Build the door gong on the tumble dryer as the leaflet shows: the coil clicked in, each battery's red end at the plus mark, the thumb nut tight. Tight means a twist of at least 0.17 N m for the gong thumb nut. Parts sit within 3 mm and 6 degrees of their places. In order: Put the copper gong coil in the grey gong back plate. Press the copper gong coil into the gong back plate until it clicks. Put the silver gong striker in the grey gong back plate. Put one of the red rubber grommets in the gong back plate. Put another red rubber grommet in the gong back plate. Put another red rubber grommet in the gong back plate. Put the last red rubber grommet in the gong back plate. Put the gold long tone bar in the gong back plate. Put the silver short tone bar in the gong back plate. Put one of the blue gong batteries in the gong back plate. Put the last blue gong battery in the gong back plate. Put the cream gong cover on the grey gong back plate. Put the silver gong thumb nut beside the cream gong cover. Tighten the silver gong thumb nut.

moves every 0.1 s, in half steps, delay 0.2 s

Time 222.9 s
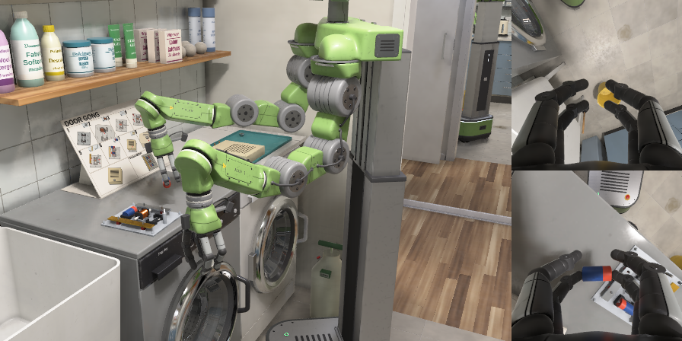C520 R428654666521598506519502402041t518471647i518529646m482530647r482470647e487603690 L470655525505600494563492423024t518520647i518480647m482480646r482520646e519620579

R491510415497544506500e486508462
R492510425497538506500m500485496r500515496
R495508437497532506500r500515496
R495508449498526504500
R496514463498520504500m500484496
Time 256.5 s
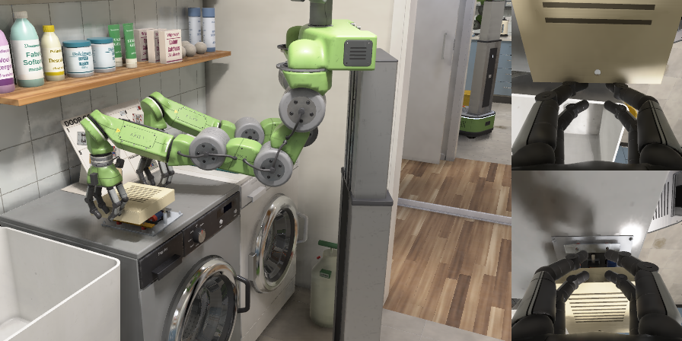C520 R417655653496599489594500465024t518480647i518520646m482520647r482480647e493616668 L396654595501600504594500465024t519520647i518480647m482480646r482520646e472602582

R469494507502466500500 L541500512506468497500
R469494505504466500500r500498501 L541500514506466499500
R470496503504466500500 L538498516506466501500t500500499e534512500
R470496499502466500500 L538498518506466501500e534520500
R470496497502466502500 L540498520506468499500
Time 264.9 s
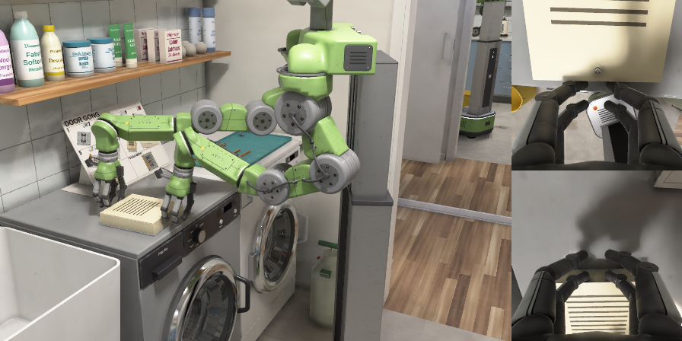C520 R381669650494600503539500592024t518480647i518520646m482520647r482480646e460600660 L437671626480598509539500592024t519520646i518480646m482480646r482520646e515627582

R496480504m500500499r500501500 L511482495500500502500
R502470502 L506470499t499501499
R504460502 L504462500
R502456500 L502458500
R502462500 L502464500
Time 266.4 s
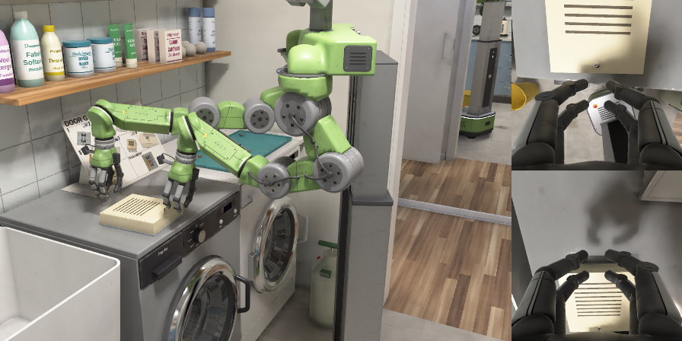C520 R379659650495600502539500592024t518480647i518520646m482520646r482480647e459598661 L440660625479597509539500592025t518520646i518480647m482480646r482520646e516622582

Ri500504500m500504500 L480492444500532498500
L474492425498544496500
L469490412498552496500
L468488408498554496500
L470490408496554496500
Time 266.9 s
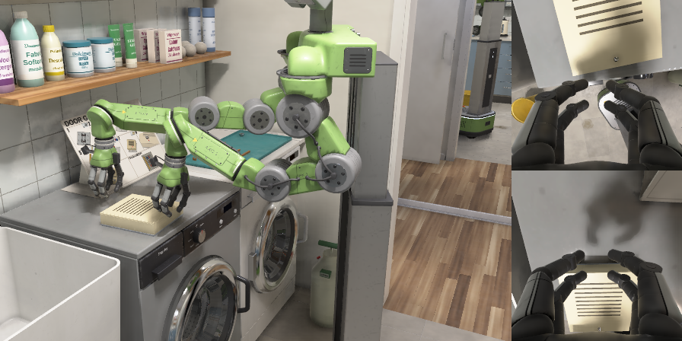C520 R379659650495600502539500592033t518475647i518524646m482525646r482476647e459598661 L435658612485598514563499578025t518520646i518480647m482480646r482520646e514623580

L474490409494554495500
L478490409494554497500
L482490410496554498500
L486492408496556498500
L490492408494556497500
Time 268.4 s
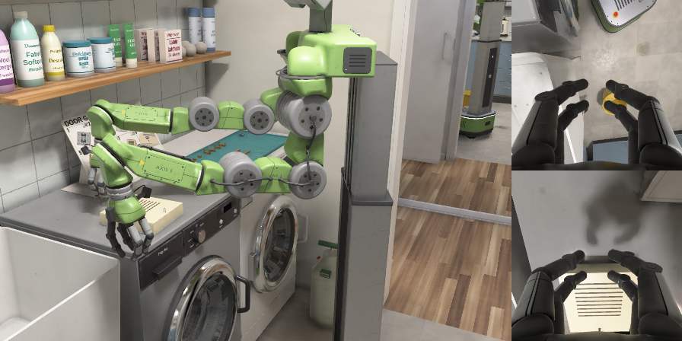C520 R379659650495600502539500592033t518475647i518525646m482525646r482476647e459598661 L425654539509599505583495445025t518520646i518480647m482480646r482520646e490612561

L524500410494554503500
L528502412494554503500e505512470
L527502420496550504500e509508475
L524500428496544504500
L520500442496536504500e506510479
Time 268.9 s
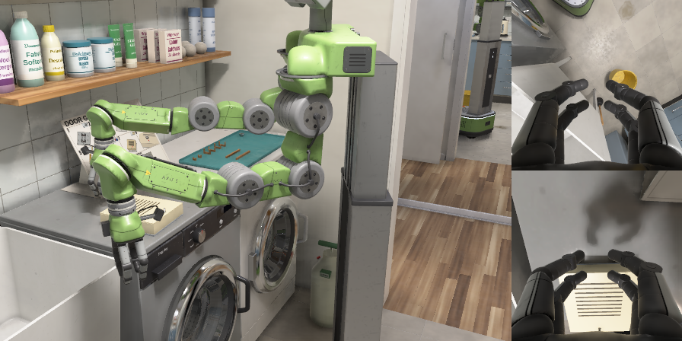C520 R379659650495600503539500592033t518475647i518525646m482525646r482476647e459598661 L430654512506600495542493409025t518520646i518480647m482480646r482520646e490616552

L517498454496530504500e508502485
L514500467496522502500
L509500477498514502500
L505498488498508502500
hold
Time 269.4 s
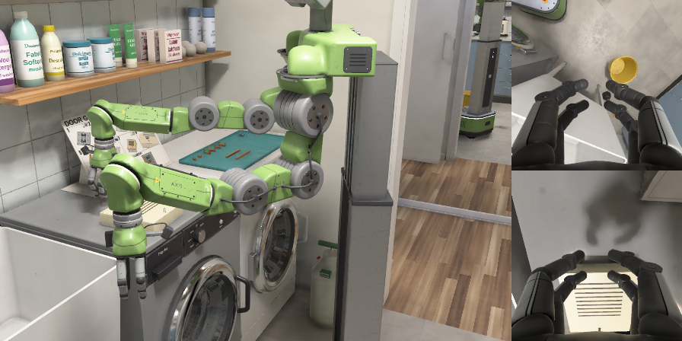C520 R379659650495600503539500592033t518475647i518525646m482525646r482476647e459598661 L434655498502600492515492402025t518520646i518480647m482480646r482520646e492617547

hold
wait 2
R504498502
R506498503 L502498504
hold
L502496504
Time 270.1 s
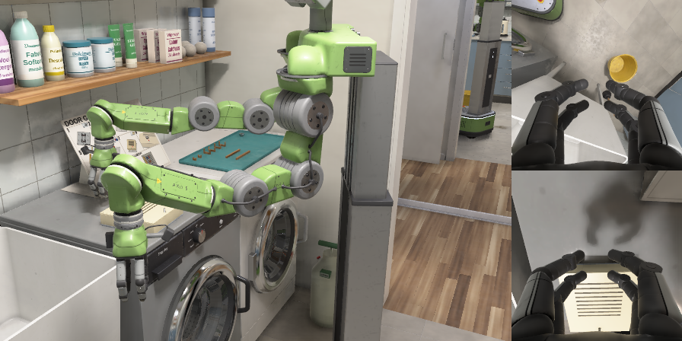C520 R379659650495600503539500592033t518475647i518525646m482525646r482476647e459597661 L435655497502600491513491401025t518520646i518480647m482480646r482520646e492618546

hold
hold
hold
B498495500
B495485500
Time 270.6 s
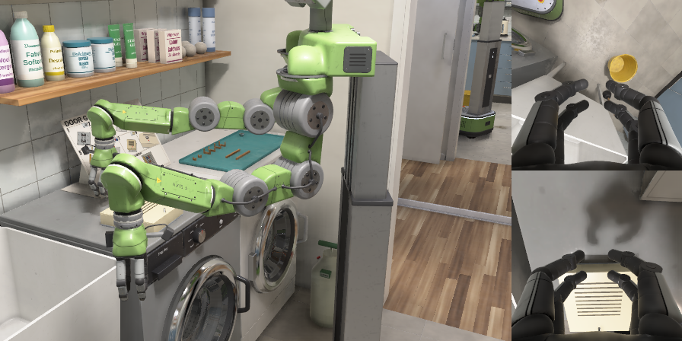C520 R379659650495600503539500592033t518475647i518525646m482525646r482476647e459598661 L434655498502600491513491401025t518520646i518480647m482480646r482520646e492618547

B491474500
R507496513 B488464500
B485455500
B483447500
B481442501
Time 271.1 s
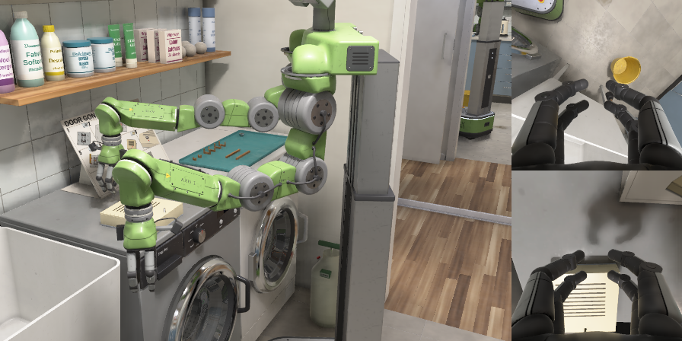C520 R383659662495600503539499592033t518475647i518525646m482525646r482476647e463598671 L439655509502600491513491401025t518520646i518480647m482480646r482520646e496618557

B479438501
B479437500
B479436500
B479438500
B480442500
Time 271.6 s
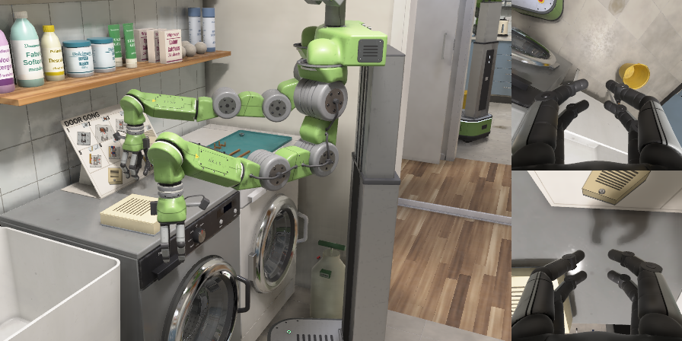C520 R396659694495600503539500592033t518475647i518525646m482525646r482476647e474598701 L451655541502600491513491401025t518520646i518480647m482480646r482520646e508618587

B483448500
B486455501
B488464500
B491474500
B494484500
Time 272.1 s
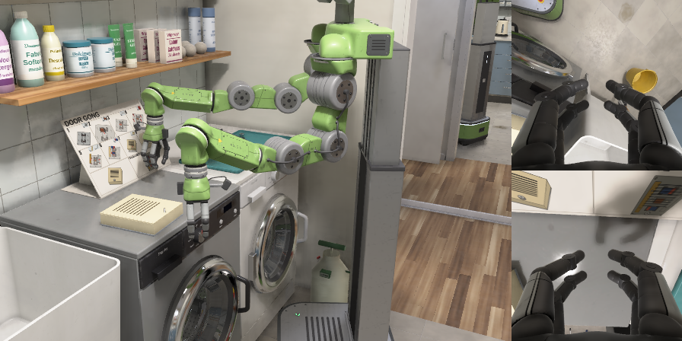C520 R406659720495600502539500592033t518475647i518525646m482525646r482476647e485598730 L461654568502600491513491401025t518520646i518480647m482480646r482520646e519618616

hold
hold
hold
hold
hold
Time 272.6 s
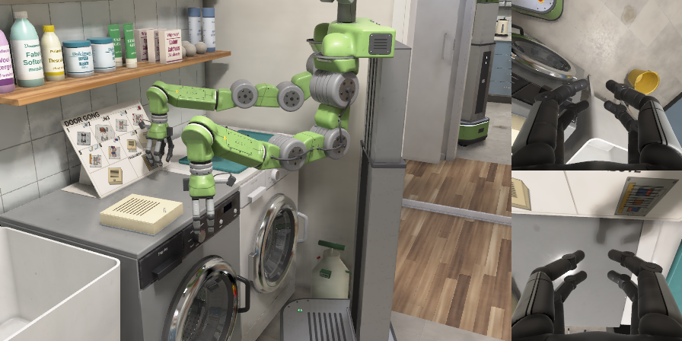C520 R408659727495600502539500592033t518475647i518525646m482525646r482476647e488598738 L464655575502600491513491401025t518520646i518480647m482480646r482520646e522618624

R505498507
hold
hold
hold
hold
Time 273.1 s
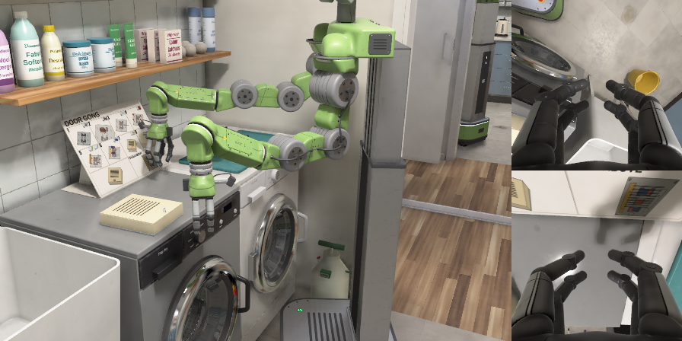C520 R408659727495600502539500592033t518475647i518525646m482525646r482476647e488598738 L464655575502600491513491401025t518520646i518480647m482480646r482520646e522618624

R510498515
R519500532
R529502551498502500500
R535502566498502498500
R543502583500502496500
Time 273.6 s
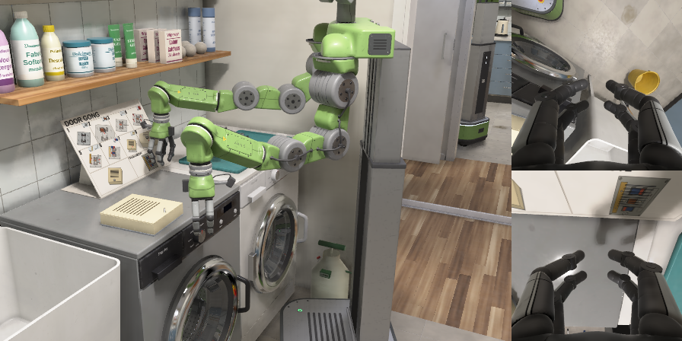C520 R410659731495600502539500592033t518475647i518525646m482525646r482476647e490599739 L464655574502600491513491401025t518520646i518480647m482480646r482520646e522618624

R550504594500504496500
R552506600e541512547
R551506602498504496500e537508546
R551504602
R553506602498502496500
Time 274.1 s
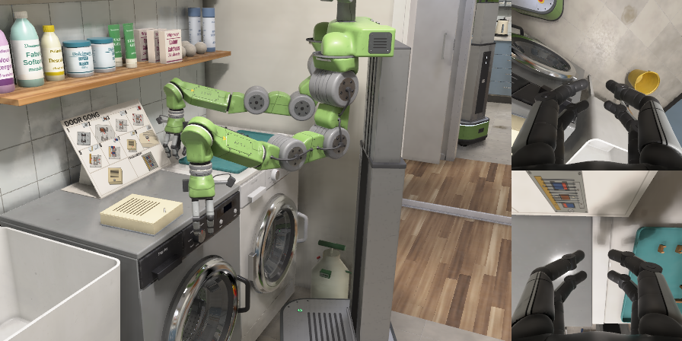C520 R421660751496600502541500591033t518475647i518525646m482525646r482476647e501606750 L464655575502600491513491401025t518520646i518480647m482480646r482520646e522618623

R552504600500504496500
R551504602500504496500
R552504600
R552504600498502496500
R552504600498504496500
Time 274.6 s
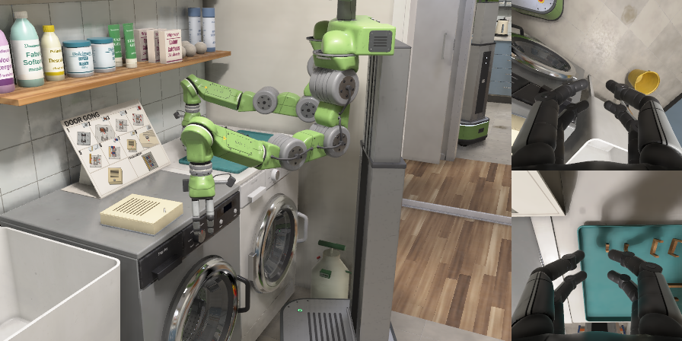C520 R434661778498600501544500590033t518475647i518525646m482525646r482476647e510609761 L464655575502600491513491401025t518520646i518480647m482480646r482520646e522618624

R552504600
R552506598500504498500
R552504598500504496500
R552504598
R552504600500502498500
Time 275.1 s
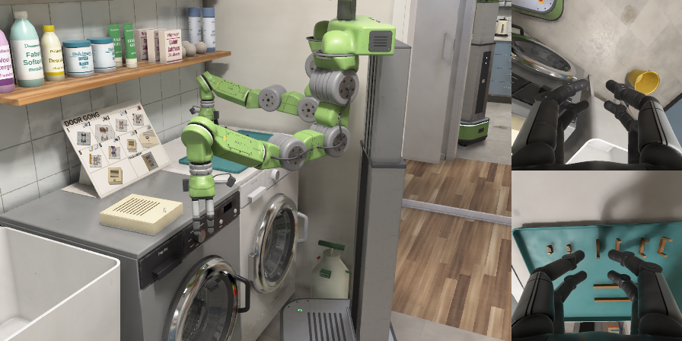C520 R449663808501600499547501588033t518475647i518525646m482525646r482476647e517609772 L464655575502600491513491401025t518520646i518480647m482480646r482520646e522618624

R552504600500504498500e507500549
R550502598500504498500e505498551 Le498500500
R552504598500504498500
R552502598500502498500
R550504596500502498500
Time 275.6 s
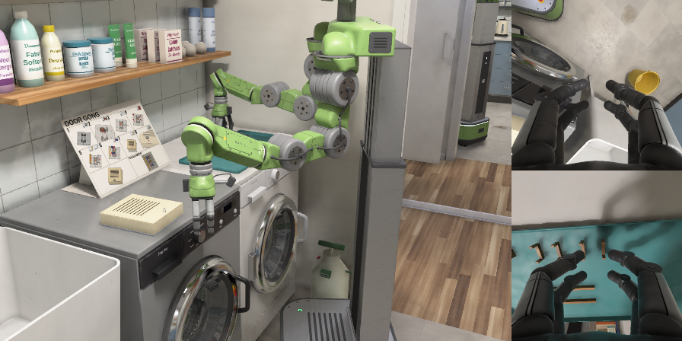C520 R462664834503600498549501587033t518475647i518525646m482525646r482476647e520608785 L464655575502600491513491401025t518520646i518480647m482480646r482520646e522618624

R548502594500504498500
R543502583500504498500
R538502573
R532502560
R527500549500502498500
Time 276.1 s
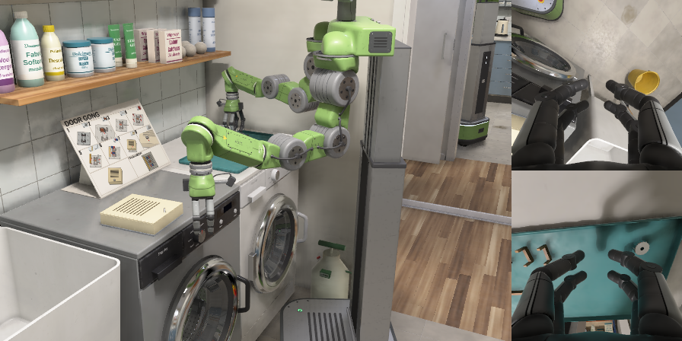C520 R475666859505600496552501586033t518475647i518525646m482525646r482476647e521603800 L464655575502600491513491401025t518520646i518480647m482480646r482520646e522618624

R522498539
R517498530
R514500522
R510498517
R507498509
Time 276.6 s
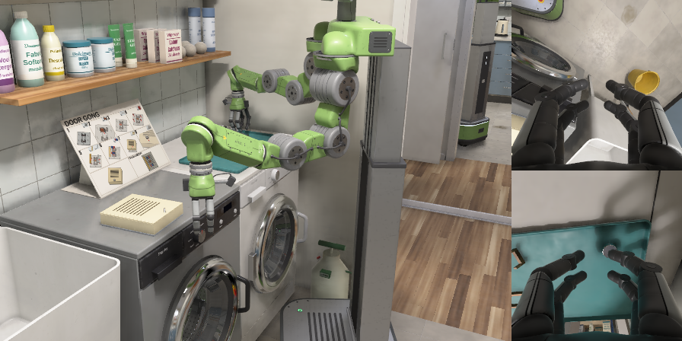C520 R480666870506600495553501585033t518475647i518525646m482525646r482476647e521598810 L464655575502600491513491401025t518520646i518480647m482480646r482520646e522618624

R504498502
hold
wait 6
R500498496
R501498494
hold
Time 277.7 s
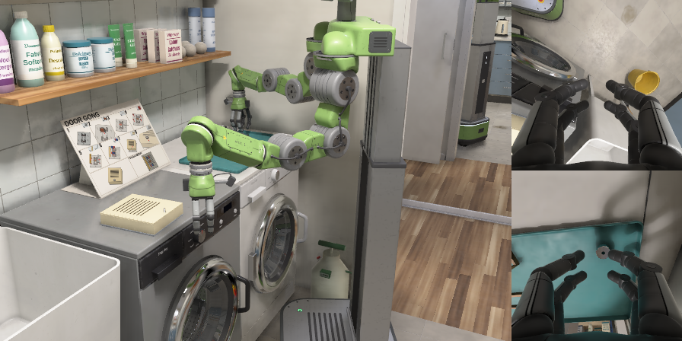C520 R482666872506600496552500585033t518475647i518525646m482525646r482476647e521597811 L464655575502600491513491401025t518520646i518480647m482480646r482520646e522618624

hold
hold
R512496503
R520496504500502500500
R522498504
R518498504
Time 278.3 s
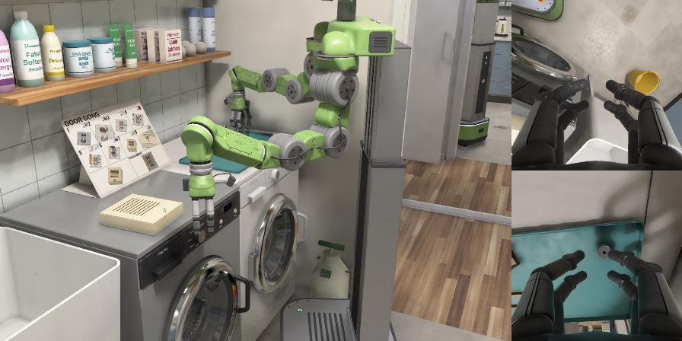C520 R482666872506600496552500585033t518475647i518525646m482525646r482476647e522598811 L464655575502600491513491401025t518520646i518480647m482480646r482520646e522618624

R512498501
hold
hold
hold
hold
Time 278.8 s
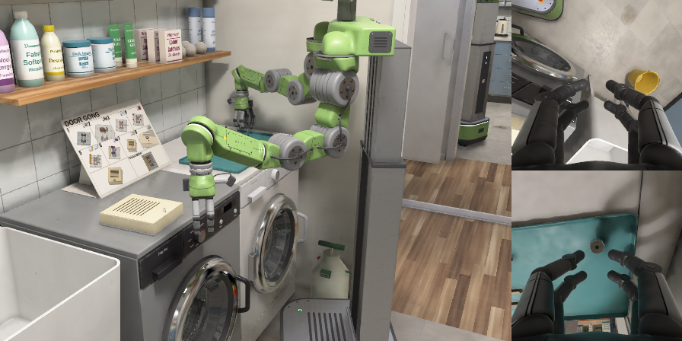C520 R485666873506600496553500585033t518475647i518525646m482525646r482476647e524598811 L464655575502600491513491401025t518520646i518480647m482480646r482520646e522618624

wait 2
R502516500
R502532500
R502536500502500500500
R502530500
R502518498
hold
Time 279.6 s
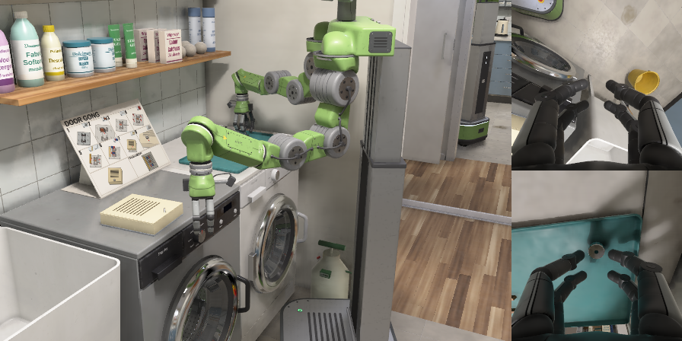C520 R485672874506600496553500585033t518475647i518525646m482525646r482476647e523601811 L464655575502600491513491401025t518520646i518480647m482480646r482520646e522618624

hold
Rt500503500i500498500m500498500r500503500
Rt500505500i500495500m500496500r500506500
Rt500505500m500496500
Rt500505500i500495500m500496500r500506500
Rt500504500i500495500m500496500
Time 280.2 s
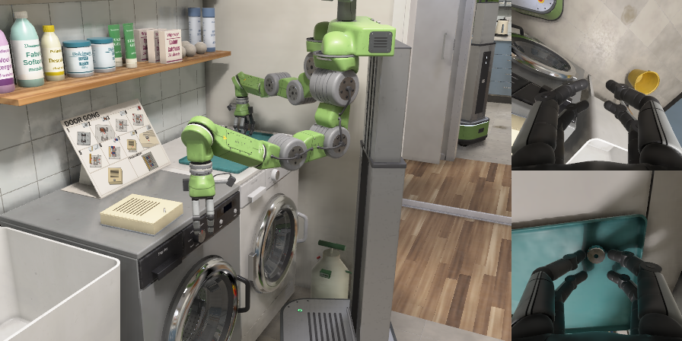C520 R485674874506600497553499585029t518478647i518523646m482523646r482478647e523602811 L464655575502600491513491401025t518520646i518480647m482480646r482520646e522618624

Rm500496500
Rt500503499i500497499m500497499r500504498
Rt500508497i500489496m500491497r500511496
Rt500513494i500482492m500484493r500518492
Rt500514494i500481492m500485493r500516493
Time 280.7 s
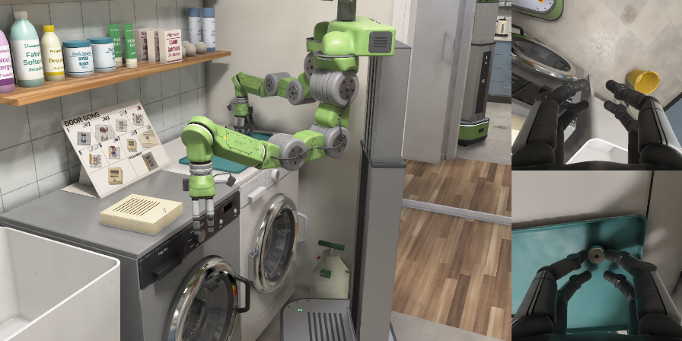C520 R485674874506600497553499585021t518482647i518518647m482518646r482484647e523602811 L464655575502600491513491401025t518520646i518480647m482480646r482520646e522618624

Rt500514494i500480492m500489495r500511495
Rt500513495i500481492m500493497r500507497
Ri500481493m500493498
Ri500482493m500494498
Rt500512496i500483494r500506498
Rt500511496i500484494m500495498r500505498
Ri500485495m500496499r500504499
Rt500509497i500487496m500498500r500502500
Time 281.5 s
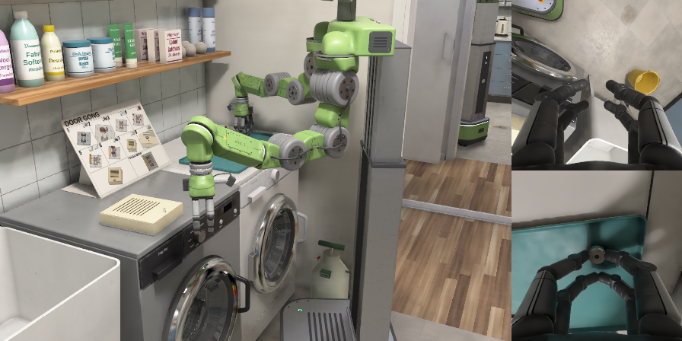C520 R485674874506600497553499585018t518484646i518517646m482508643r482496642e523602811 L464655575502600491513491401025t518520646i518480647m482480646r482520646e522618624

Rt500508497i500489496m500499500r500500501
Rt500506498i500490497m500501500r500498500
Rt500505499i500493498m500503501r500497501
R502494498t500503499i500495498m500505501r500495501
R502478498i500496499m500505502r500495502
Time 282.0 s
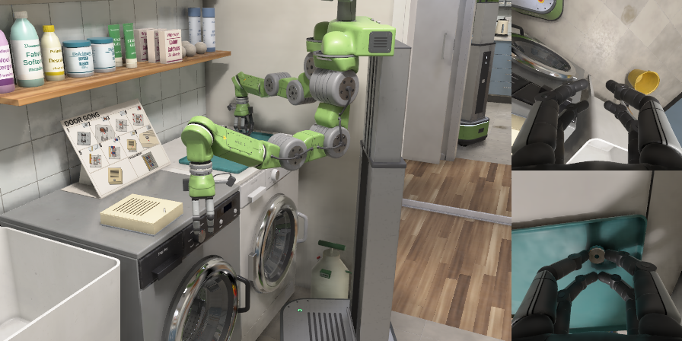C520 R485674874506600497553499585019t518483647i518518646m482509644r482494643e523602811 L464655575502600491513491401025t518520646i518480647m482480646r482520646e522618624

R502462496500498500500t500503499m500505502
R500458482500496500500t500504498i500494498m500501500r500499500e504500484
R496464461500492500500t500507498i500490497m500496499r500504499e505510470
R493476437500488500500e507522452
R489486416498484500500t500509497i500487495m500493497r500507497
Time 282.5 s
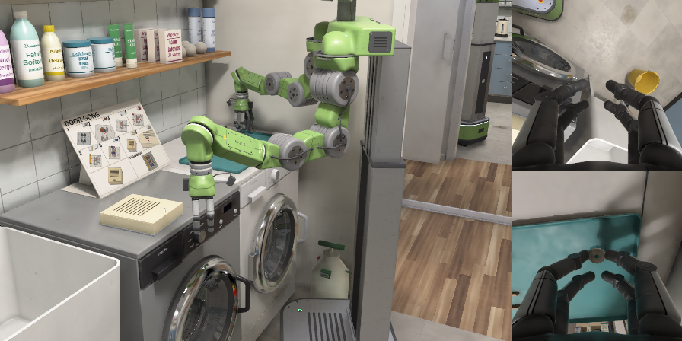C520 R485667872506600497551499586020t518483647i518518647m482514645r482490645e524601810 L464655575502600491513491401025t518520646i518480647m482480646r482520646e522618624

R489496412498484500500t500508497i500489496m500497498r500503498
R488496420498484500500t500506498i500491497m500501500r500499500
R491498433498486498500t500504499i500494499m500504502r500496502
R494498445498490498500t500503499i500495499m500505502r500495502
R494498459498492500500i500495499e503496474 Le498502500
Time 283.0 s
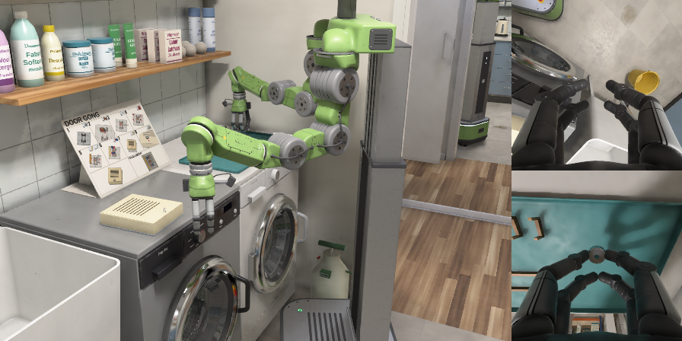C520 R482664852505600498539499592019t518483647i518518646m482510643r482494643e527607795 L464655575502600491513491401025t518520646i518480647m482480646r482520646e522617624

R497498474498494500500t500503499i500496499m500504501r500496501
R500498486t500502499
Rt500503499
Rt500504499i500493498m500499500r500502500
Rt500507497i500490496m500495498r500505498
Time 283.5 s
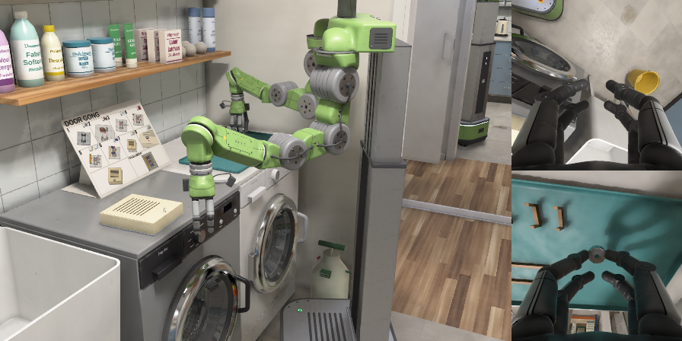C520 R481664844506600498534500594020t518482647i518519647m482515645r482488645e528608788 L464655575502600491513491401025t518520646i518480647m482480646r482520646e522617624

Rt500508497i500489496m500494498r500506498
Rt500507498i500491497m500496499r500504499
Rt500506498i500492497m500499500r500501500 B501503500
Rt500505498m500501500r500499500 B506513500
Rt500504498i500494498m500503501r500497501 B512526500
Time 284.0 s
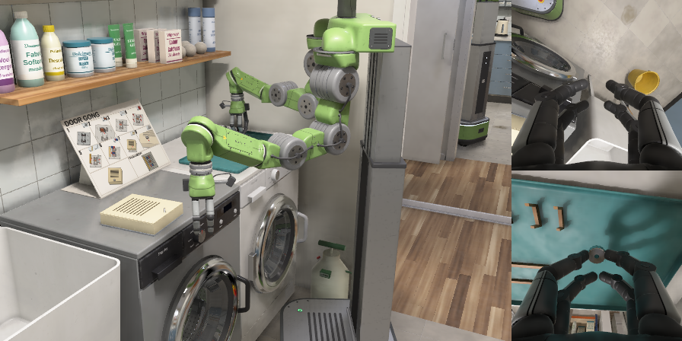C520 R481664844506600498534500594019t518483647i518518647m482511644r482493644e528608788 L464655575502600491513491401025t518520646i518480647m482480646r482520646e522617624

Rt500503499i500495499m500504502r500496502 B518539501
Rt500504499i500495498m500503501r500497501 B521548501
Rt500507498i500491497m500497499r500502499 B524553501
B524554501
Rm500497499 B522550502
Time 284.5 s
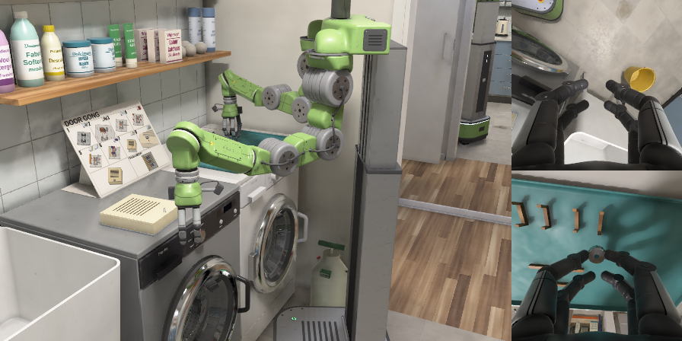C520 R471664826506600498534500594020t518483647i518518647m482514645r482490645e521608773 L455655557502600491513491401025t518520646i518480647m482480646r482520646e514617608

Rt500506498i500492497r500501500 B518542501
Rt500505499i500493498m500502501r500499501 B514531501
Rt500504498i500495498m500503501r500497501 B508518500
Rt500503499i500496499m500504501r500496501
Rm500504501r500496501
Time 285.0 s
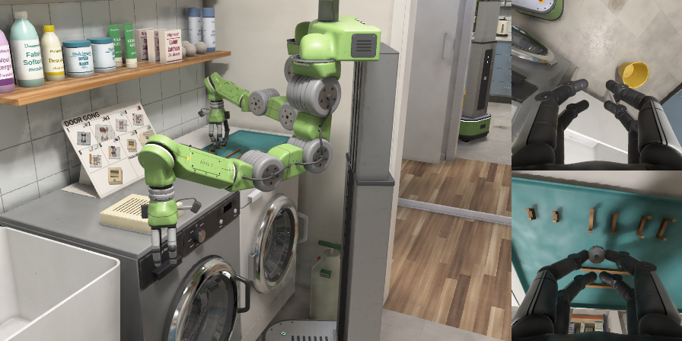C520 R460664803506600498533499594019t518483647i518518646m482511644r482492644e509608749 L445655533502600492514491401025t518520646i518480647m482480646r482520646e504617584

Rt500504499i500495499m500502501r500499501
Rt500507498i500490497m500496499r500504499
Rt500508497i500488496m500494498r500506498
Rt500506498i500490497m500496498r500504498
Rt500505498i500492497m500501500r500500499
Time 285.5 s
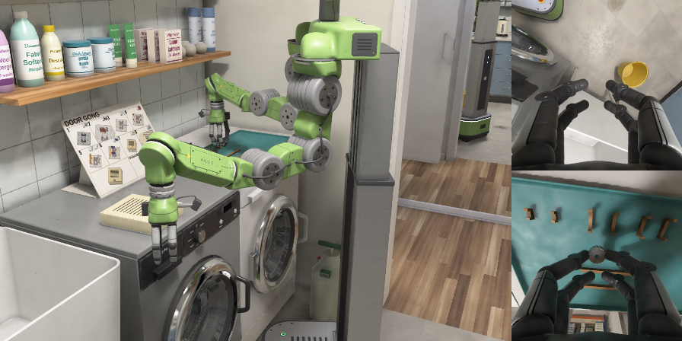C520 R460664804506600498534500594019t518483647i518518647m482513645r482491645e508608748 L445654534502600491514491401025t518520646i518480647m482480646r482520646e503617583

Rt500504499i500494498m500503501r500497501
Rt500503499i500495499m500504502r500496502
hold
R499498492500498500500m500502501r500498501
R492496477500496500500t500503499i500496498m500502500r500498500
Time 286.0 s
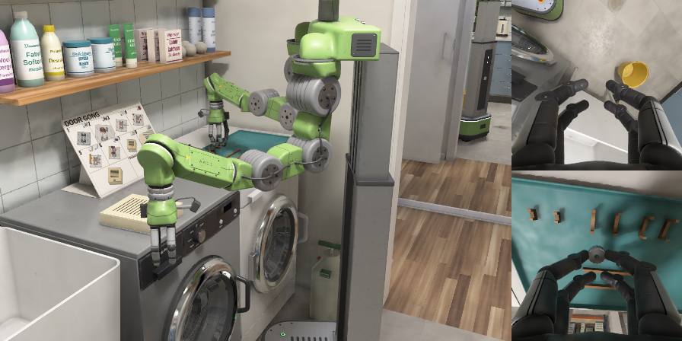C520 R460664803506600498533500594020t518483647i518518647m482513645r482490645e508608747 L445655534502600491514491401025t518520646i518480647m482480646r482520646e503617583

R483494456500492500500m500502500
R473490431500486500500t500502499r500498500
R467488412500482500500t500503499i500494498m500499500r500501500
R462488401500480500500t500507497i500490497m500494498r500505498
R461488397500478500500t500510496i500486495m500490496r500510496
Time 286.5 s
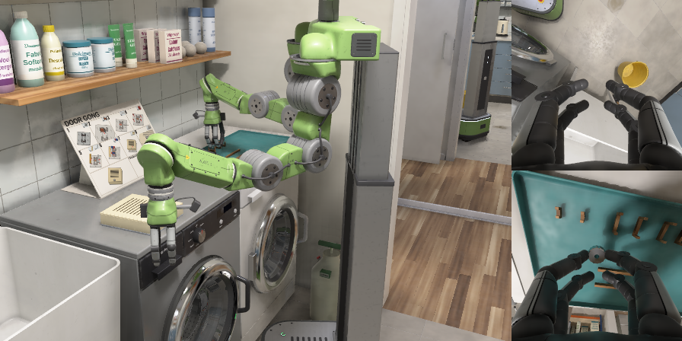C520 R455663792507600499526499597020t518482647i518518646m482516646r482488645e508608742 L445655534502600491514491401025t518520646i518480647m482480646r482520646e503617583

R461488397498478500500
R463490395498478500500t500509497i500487496m500496499r500505499
R465492394498478500500t500508497i500488496m500499500r500501500
R467492394498478500500t500507498i500489497m500500501r500500501
R471490394498478500500t500506499i500491498m500501501r500498501
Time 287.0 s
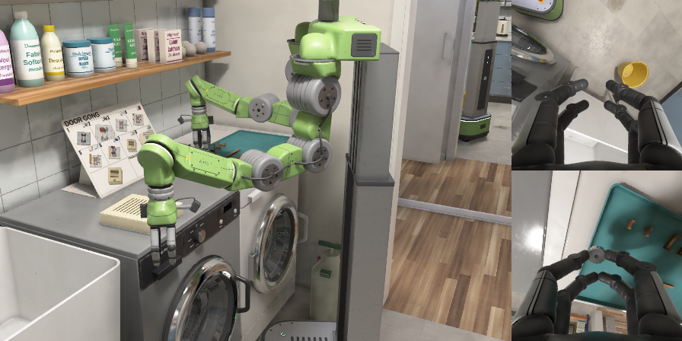C520 R445660764507600501506499600018t518483646i518518646m482509643r482495643e508609729 L445655534502600491514491401025t518520646i518480647m482480646r482520646e503617583

R475492393498478500500t500505499i500493498m500503501r500497501
R477492393498478500500t500504499i500494498m500504501r500496501e494510463 Le498498500
R482494391498478500500i500495498m500504501r500496501
R483494392498478502500t500503498i500496498m500504501r500496501
R485494392498478502500t500503499i500496499m500503501r500497501
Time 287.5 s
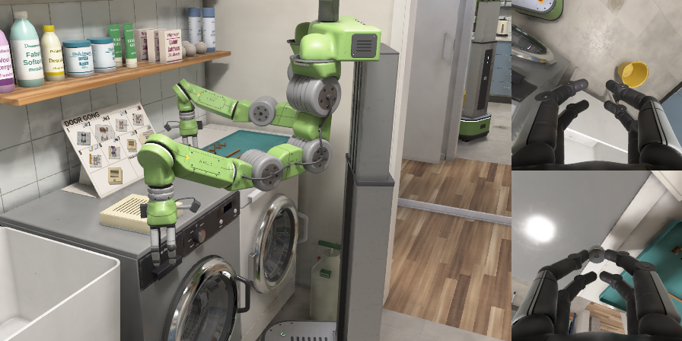C520 R437658735507600502485499599019t518483647i518518647m482512645r482492644e507609718 L445655534502600491514491401025t518520646i518480647m482480646r482520646e503617583

R486496390498478500500t500502499i500496499m500503501r500497501
R488496390498478500500t500505499i500493498m500498500r500501500
R488496390498478500500t500507498i500490497m500495499r500505499
R492496390498478500500m500495498r500505498
R494496391498478500500t500505498i500492497m500498499r500502499
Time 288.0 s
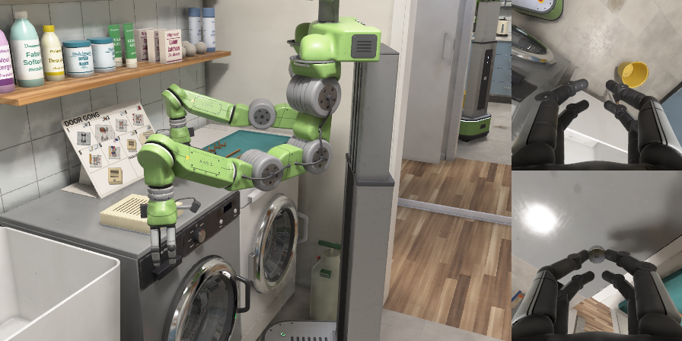C520 R433657705507600503465499594019t518483647i518518647m482515646r482489645e505609708 L445655533502600491514491401025t518520646i518480647m482480646r482520646e503617583

R498496391498478502500t500504498i500494498m500502500r500499500
R502498392498478502500t500503499i500495498m500503501r500497501e487490456
R506498392498478502500i500496499m500504501r500496502e485488454
R508500392498478500500i500495499m500502501r500498501
R509502394498478500500
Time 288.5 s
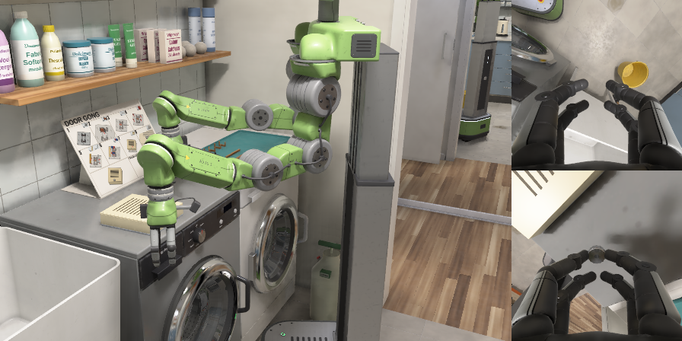C520 R431657675506600505446500584020t518483647i518518647m482513645r482491645e501607697 L445655533502600491514491401025t518520646i518480647m482480646r482520646e503617583

R509500400498480502500
R510498409498482502500r500499500
R509498420498484502500t500503499i500496498m500501500
R509500433498486502500
R508500447498490502500i500497499m500502500r500499500
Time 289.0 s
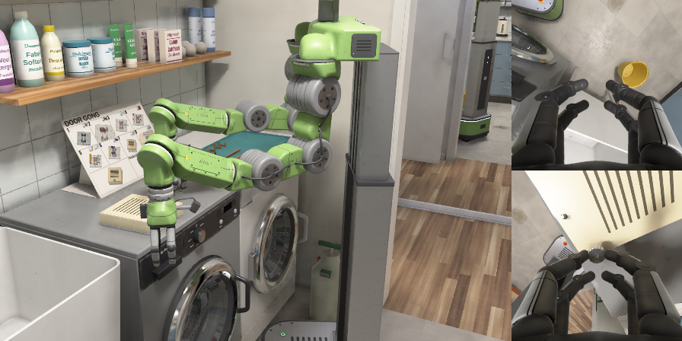C520 R433657648506600506431500573020t518483647i518518647m482515646r482489645e497605684 L445655533502600491514491401025t518520646i518480647m482480646r482520646e503617583

R506500458498492500500t500504499i500495499m500499500r500501500
R503500472498494500500t500505498i500492498m500497499r500503499
R502502484t500506498i500491497m500495499r500504499
Rt500505498i500492497m500498499r500502499
Rt500504499i500494498r500499500
